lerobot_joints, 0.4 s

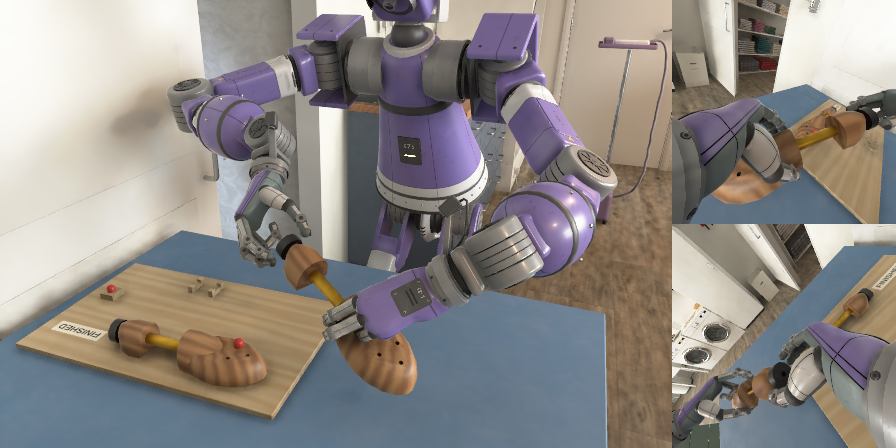R joints 98 45 -86 118 -150 52 -23, 555 -1 198, 31 87 -39, 78 -47 -41, 51, tips 15 13 124, 24 79 126, 6 80 125, -10 40 66. L joints 83 37 -50 60 108 -65 -5, 609 140 141, -32 -64 -69, -90 43 3, 55, tips 15 -11 124, 24 -80 125, 7 -82 126, -10 -43 55. Torso joints 442. Base. Camera 1166 415 559, -80 -43 -41, -47 88 -1
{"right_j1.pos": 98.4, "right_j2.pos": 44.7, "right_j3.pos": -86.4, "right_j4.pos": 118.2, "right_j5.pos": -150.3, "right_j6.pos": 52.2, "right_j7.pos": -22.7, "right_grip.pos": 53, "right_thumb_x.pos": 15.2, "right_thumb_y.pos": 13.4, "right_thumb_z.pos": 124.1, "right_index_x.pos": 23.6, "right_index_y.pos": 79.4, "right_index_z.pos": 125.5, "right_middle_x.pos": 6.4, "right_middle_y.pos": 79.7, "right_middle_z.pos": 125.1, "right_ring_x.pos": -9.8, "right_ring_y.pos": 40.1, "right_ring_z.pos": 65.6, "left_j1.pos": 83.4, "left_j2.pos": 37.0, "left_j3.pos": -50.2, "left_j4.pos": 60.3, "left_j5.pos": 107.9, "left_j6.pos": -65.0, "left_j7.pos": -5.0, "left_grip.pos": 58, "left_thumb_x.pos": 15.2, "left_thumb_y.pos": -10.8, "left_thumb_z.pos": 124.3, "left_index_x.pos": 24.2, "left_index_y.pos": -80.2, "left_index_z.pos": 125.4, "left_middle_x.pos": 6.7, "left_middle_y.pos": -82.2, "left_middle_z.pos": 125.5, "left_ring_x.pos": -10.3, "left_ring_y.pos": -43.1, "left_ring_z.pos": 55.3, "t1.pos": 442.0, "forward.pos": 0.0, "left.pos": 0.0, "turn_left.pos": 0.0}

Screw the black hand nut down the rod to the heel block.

{"right_j1.pos": 96.1, "right_j2.pos": 45.0, "right_j3.pos": -85.6, "right_j4.pos": 119.1, "right_j5.pos": -154.8, "right_j6.pos": 52.3, "right_j7.pos": -19.7, "right_grip.pos": 41, "right_thumb_x.pos": 15.2, "right_thumb_y.pos": 19.5, "right_thumb_z.pos": 124.1, "right_index_x.pos": 23.6, "right_index_y.pos": 74.4, "right_index_z.pos": 125.5, "right_middle_x.pos": 6.4, "right_middle_y.pos": 75.2, "right_middle_z.pos": 125.0, "right_ring_x.pos": -9.9, "right_ring_y.pos": 40.7, "right_ring_z.pos": 65.0, "left_j1.pos": 83.4, "left_j2.pos": 37.0, "left_j3.pos": -50.1, "left_j4.pos": 60.4, "left_j5.pos": 108.1, "left_j6.pos": -65.1, "left_j7.pos": -5.0, "left_grip.pos": 42, "left_thumb_x.pos": 22.0, "left_thumb_y.pos": -67.0, "left_thumb_z.pos": 102.1, "left_index_x.pos": 20.4, "left_index_y.pos": -48.2, "left_index_z.pos": 117.3, "left_middle_x.pos": 5.6, "left_middle_y.pos": -54.2, "left_middle_z.pos": 116.9, "left_ring_x.pos": -10.3, "left_ring_y.pos": -43.1, "left_ring_z.pos": 55.3, "t1.pos": 442.1, "forward.pos": 0.0, "left.pos": 0.0, "turn_left.pos": 0.0}
